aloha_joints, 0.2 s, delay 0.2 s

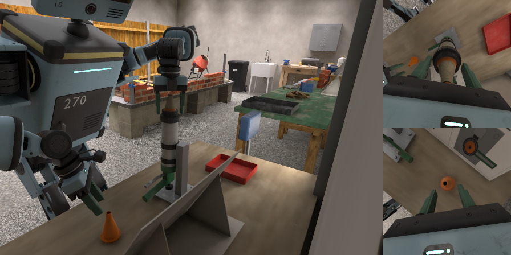R joints 104 71 -112 138 -133 51 -141, 371 -236 129, 32 28 -91, 65 -76 0, 50. L joints 139 26 -104 111 -70 80 -151, 423 77 335, 0 0 -100, 78 63 0, 72. Torso joints 427. Base. Camera 815 -638 558, -37 87 -33, 91 41 4
[2.427, 0.460, -1.807, 1.939, -1.227, 1.401, -2.629, 0.65, 1.814, 1.242, -1.948, 2.404, -2.317, 0.896, -2.464, 0.46, 0.427, 0.000, 0.000, 0.000]

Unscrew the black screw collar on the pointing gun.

[2.426, 0.460, -1.807, 1.939, -1.227, 1.401, -2.629, 0.41, 1.814, 1.242, -1.948, 2.405, -2.317, 0.895, -2.464, 0.46, 0.427, 0.000, 0.000, 0.000]
